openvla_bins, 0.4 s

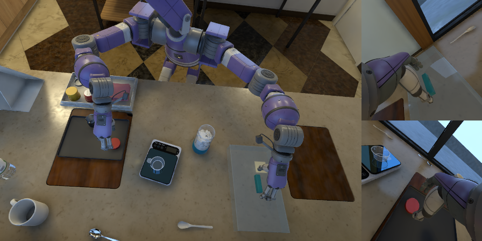R -287 70 827, -9 49 86, -3 87 -50, 67, tips 15 6 124, 24 88 125, 7 88 125, -10 40 66. L 311 235 763, -9 50 86, 4 -86 50, 88, tips 15 5 124, 24 -98 126, 7 -98 125, -10 -40 66. Base. Camera 1697, 9 -50 -86

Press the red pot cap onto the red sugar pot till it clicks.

128 136 141 128 128 128 147 128 137 128 127 123 128 128 124 128 128 128 128 128 128 128 128 128 128 233 128 128 128 128 128 128 128 128 128 128 128 128 128 128 128
